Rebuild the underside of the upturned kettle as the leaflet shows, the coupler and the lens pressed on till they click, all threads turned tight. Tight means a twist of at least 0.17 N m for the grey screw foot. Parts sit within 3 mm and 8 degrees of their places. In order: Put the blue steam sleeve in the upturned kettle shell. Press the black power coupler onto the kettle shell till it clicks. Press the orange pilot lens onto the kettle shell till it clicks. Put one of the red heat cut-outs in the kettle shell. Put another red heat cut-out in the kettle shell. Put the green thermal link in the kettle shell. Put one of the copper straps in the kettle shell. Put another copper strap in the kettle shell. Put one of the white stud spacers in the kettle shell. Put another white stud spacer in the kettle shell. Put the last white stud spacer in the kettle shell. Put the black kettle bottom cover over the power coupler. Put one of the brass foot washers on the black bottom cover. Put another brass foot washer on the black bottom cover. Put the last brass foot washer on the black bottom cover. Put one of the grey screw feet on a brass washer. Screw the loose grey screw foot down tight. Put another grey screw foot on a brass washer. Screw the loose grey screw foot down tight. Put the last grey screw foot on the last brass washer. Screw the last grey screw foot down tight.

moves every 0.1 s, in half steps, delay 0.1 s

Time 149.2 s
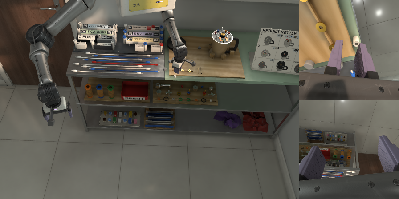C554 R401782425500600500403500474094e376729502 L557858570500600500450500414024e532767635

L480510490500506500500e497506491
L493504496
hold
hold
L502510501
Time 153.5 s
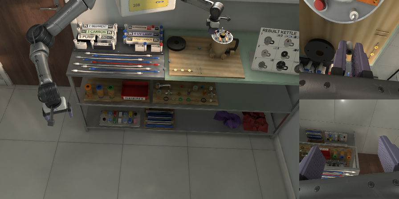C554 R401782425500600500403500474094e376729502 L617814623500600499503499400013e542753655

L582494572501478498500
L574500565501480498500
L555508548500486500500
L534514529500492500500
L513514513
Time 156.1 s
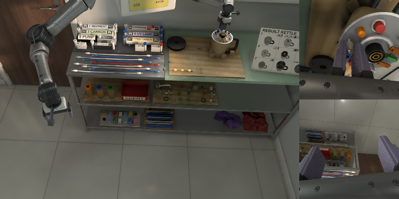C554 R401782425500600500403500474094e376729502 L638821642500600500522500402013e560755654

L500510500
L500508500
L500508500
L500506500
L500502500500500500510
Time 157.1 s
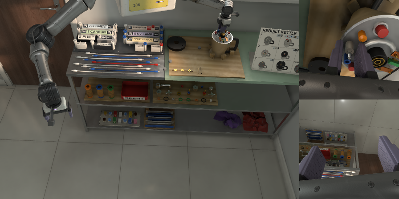C554 R401782425500600500403500474094e376729502 L638824642500600500522500402022e560756653

hold
hold
L497480501
L490460501501498503500
L462452499497492512500
L430460497493484522500
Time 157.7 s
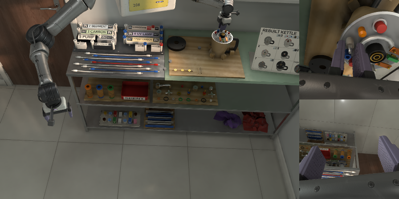C554 R401782425500600500403500474094e376729502 L638820642500600500522500403017e559755655

L402486496490478530500
L392514494489476531540
L393540492486478532540
L397554493488478530540
L403564494486480529540
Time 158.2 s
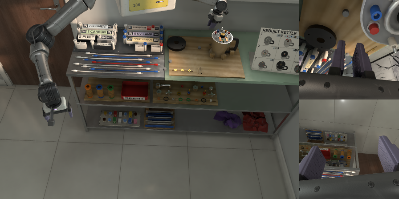C554 R401782425500600500403500474094e376729502 L614819641477597490539500408017e547753655

L406568494485480526540e462522470
L409568493485480526537
L408568490485480526500
L409568493485480523500
L411566494483480522500
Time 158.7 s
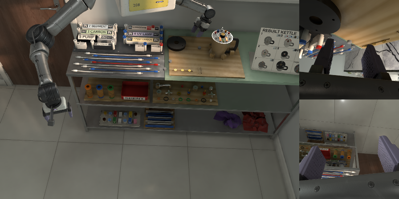C554 R401782425500600500403500474094e376729502 L590836640458586472556500417056e537758648

L415562495483482522500
L423558493485484519500
L441544495489486514500
L459530497492490509500
L481514500495496504500
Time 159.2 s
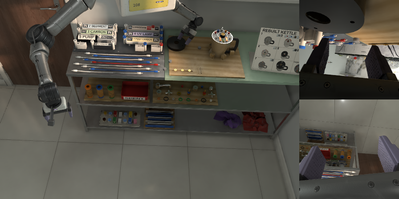C554 R401782425500600500403500474094e376729502 L568852638449572452569500427066e535763642

hold
L500500500500500500500
hold
hold
hold
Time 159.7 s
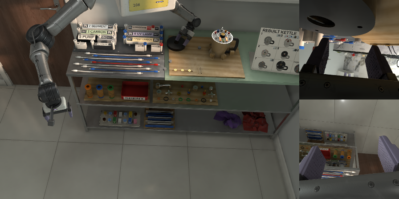C554 R401782425500600500403500474094e376729502 L567853638449571451570500428066e535763641

L502516501
L501530503
L500532500
L499526502
L500516500
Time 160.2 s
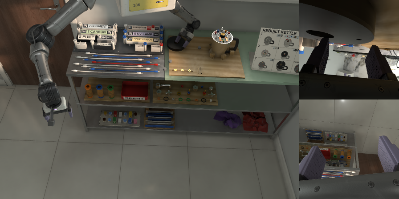C554 R401782425500600500403500474094e376729502 L567859638449571451570500428066e540766640

hold
hold
L499500502500500500480
hold
L500500500
hold
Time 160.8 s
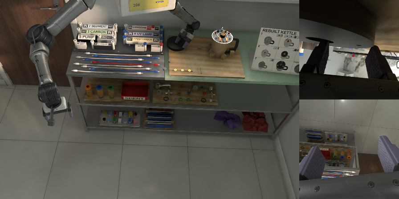C554 R401782425500600500403500474094e376729502 L567860639449571451570500428066e540766640

hold
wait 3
L500500500500500500492
hold
hold
L502480501
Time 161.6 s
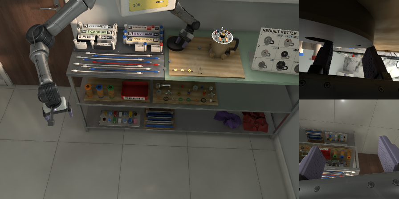C554 R401782425500600500403500474094e376729502 L567860638449571451570500428053e540766640

L503460499
L507440500
L515428495
L530416494500498500500e469476515
L540410490500496500500
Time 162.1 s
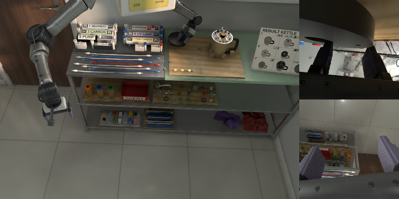C554 R401782425500600500403500474094e376729502 L569846638449571451570500428053e534761643

L549408487
L551408488499496502500
L555408488497496501500
L556410487497496501500e518468538
L566416483e533470541
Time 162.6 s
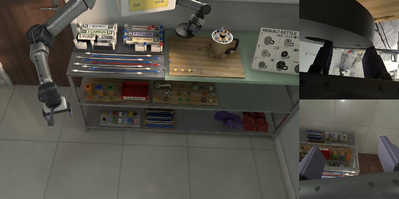C554 R401782425500600500403500474094e376729502 L583820634451571449572499431053e532754650

L576426483500496500500
L587446476
L596464474500496500500
L603482474
L605494475500496500500e599502512
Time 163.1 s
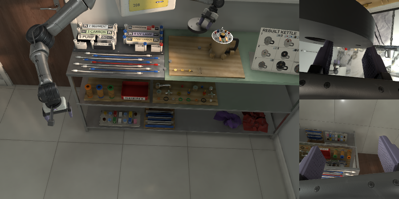C554 R401782425500600500403500474094e376729502 L603808629453571448574500433053e544753654

L603500474e603498507
L605500475
L604500472498498499500
L603502474500496500500
L596506477e596496481
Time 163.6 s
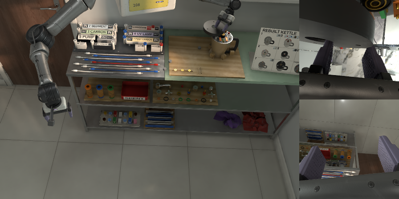C554 R401782425500600500403500474094e376729502 L633808622454570446576499435053e575755652

L586514477501498498500e591486485
L556526487
L525532495
L504524498
hold
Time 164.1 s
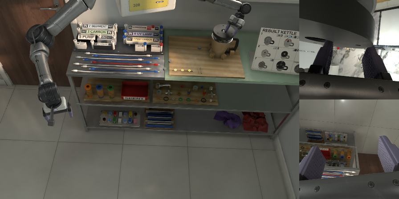C554 R401782425500600500403500474094e376729502 L645813618455571446576499435053e589754648

hold
L499500502
L499502502
L499504502
L499508502500498500500
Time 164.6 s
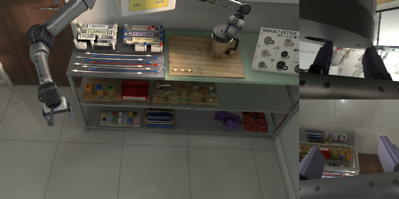C554 R401782425500600500403500474094e376729502 L645814618455571446576499435053e589754648

hold
L500504500
L501504498
L501508498
L500510500
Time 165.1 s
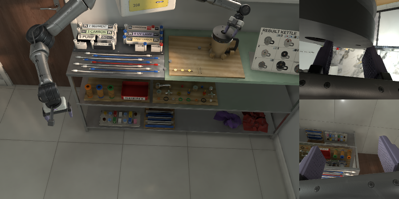C554 R401782425500600500403500474094e376729502 L645816618455571445577499436053e589755647

L500510500
L502510501
L500510500
L500506500
L500504500500500500510
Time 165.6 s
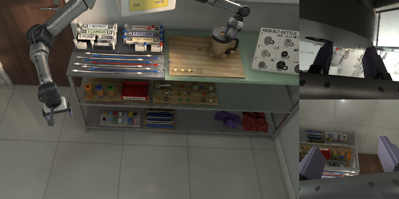C554 R401782425500600500403500474094e376729502 L645818618455571445577499436053e590756646

L500502500500500500509
L500500500
hold
hold
hold
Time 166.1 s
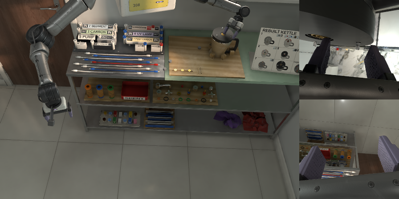C554 R401782425500600500403500474094e376729502 L645818618455571445577499436062e590756646

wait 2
L498480499500502500500
L490460493502504497500
L464460482510514492500
L435474465516524487466
L413490450519532481500
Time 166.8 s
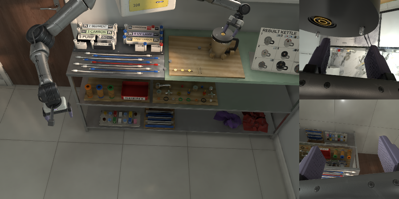C554 R401782425500600500403500474094e376729502 L642812617455574450574499433062e586754650

L406502446520536477500
L406518446519538474500
L411534447516536475500
L417552451514532475500
L425566454511530476500
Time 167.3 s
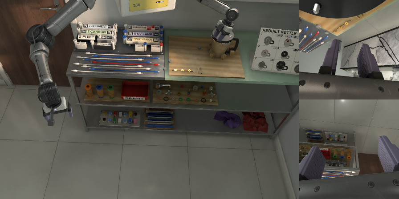C554 R401782425500600500403500474094e376729502 L619815604461589477549500413030e570753655

L430576457510528478500
L433580456509528479500
L434580459507528478500
L435580457505526477500
L435582460505526477500
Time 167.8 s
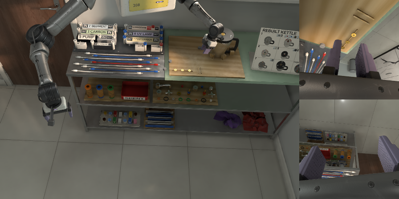C554 R401782425500600500403500474094e376729502 L601834592476597493525500403028e559759650

L436582459503526478500
L440576461503526478500
L443570463501524479500
L456554469501518484500
L471536479500512488500
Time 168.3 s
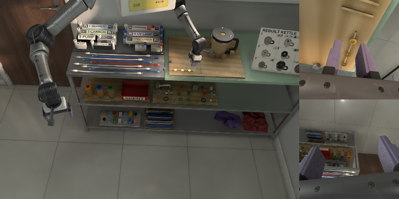C554 R401782425500600500403500474094e376729502 L585854582495600500502500400028e548766641

L487518491
hold
L499500502500500500500
hold
L500502500
L503516502
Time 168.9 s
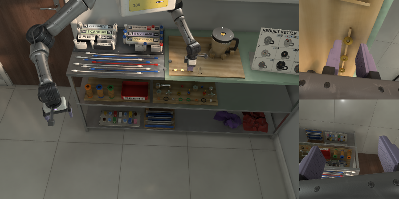C554 R401782425500600500403500474094e376729502 L580859579500600500497500400028e545768638

L504528505
L502530504
L502524501
L501516498
L500506500
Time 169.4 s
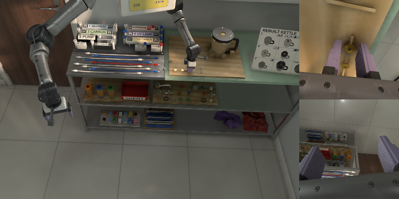C554 R401782425500600500403500474094e376729502 L581865580500600500497500400028e547770636

hold
L500500500500500500486
L500500500
hold
hold
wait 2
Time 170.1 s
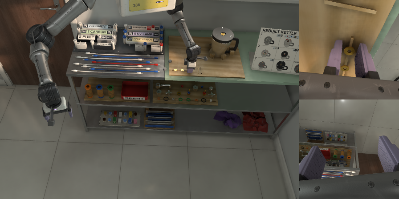C554 R401782425500600500403500474094e376729502 L581866580500600500497500400021e547770636

hold
hold
L502480501
L502458504
L512440515
L524430525
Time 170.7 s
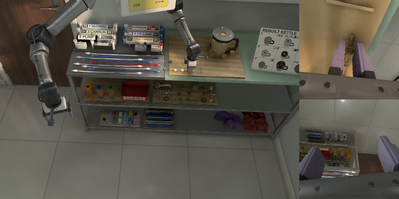C554 R401782425500600500403500474094e376729502 L581862580500600500497500400017e546769638

L541426543
L552428555
L558430562
L559430563
L558430564
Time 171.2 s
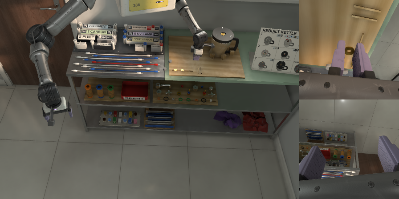C554 R401782425500600500403500474094e376729502 L592843591500600500497500400017e551758651

L558430564
L558430562e522446540
L558432562e492466523
L558436564e470488506
L561444568e466506494
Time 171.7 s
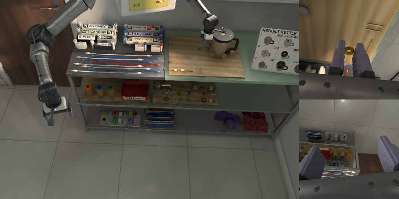C554 R401782425500600500403500474094e376729502 L607825607500600500497500400017e556745662

L567454573e474518485
L571466577e488530478
L572480580e500538471
L572492580e520532477
L570500576e537514491
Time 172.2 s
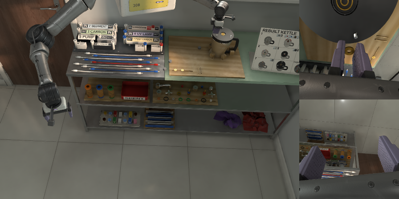C554 R401782425500600500403500474094e376729502 L624814626500600499497499400017e551750658

L566502571503502499500e541516488
L551508554e532516487
L530514531e523512491
L513510516
hold
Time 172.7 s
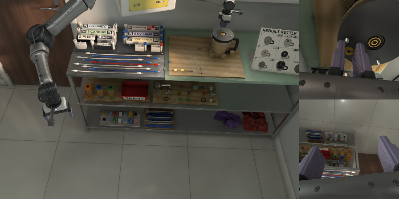C554 R401782425500600500403500474094e376729502 L639815642500600500496500400017e560754655

hold
hold
L500502500
L500506500
L501508498
L501510498
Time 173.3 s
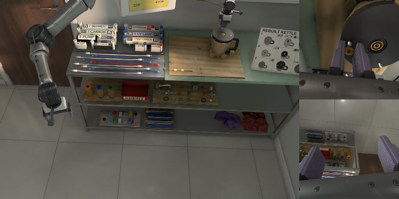C554 R401782425500600500403500474094e376729502 L639816642500600500496500400017e560754655

L502510501
L501508503
L500506500
hold
L500504500
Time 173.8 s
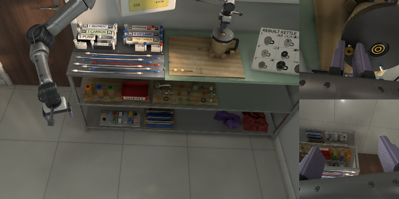C554 R401782425500600500403500474094e376729502 L639818643500600500496500400017e560754655

L500506500
L500510500
L501510498
L500510500
L500510500
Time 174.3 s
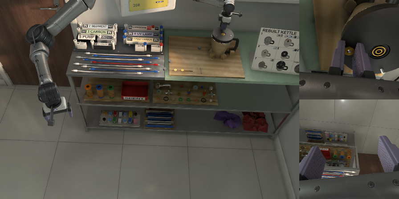C554 R401782425500600500403500474094e376729502 L639820642500600500496500400017e561755654

L500510500
hold
L500502500500500500510
L500502500500500500504
hold
hold
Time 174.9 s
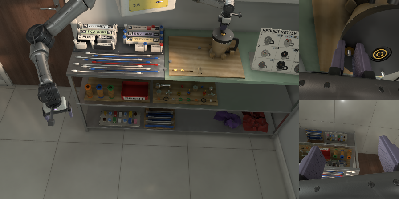C554 R401782425500600500403500474094e376729502 L639821642500600500496500400017e561756654

hold
hold
hold
hold
L500500500
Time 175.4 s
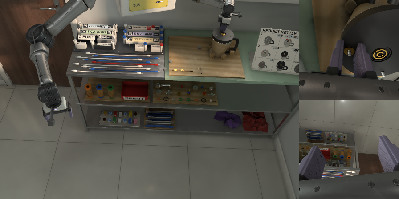C554 R401782425500600500403500474094e376729502 L639821642500600500496500400021e561756654

L500498500500500500493
hold
hold
hold
hold
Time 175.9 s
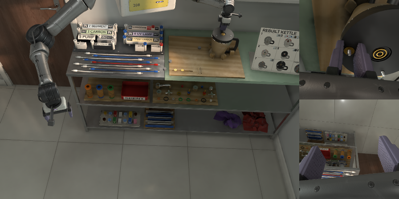C554 R401782425500600500403500474094e376729502 L639821642500600500496500400017e561755654

hold
hold
hold
L498504499
hold
hold
hold
L500500500
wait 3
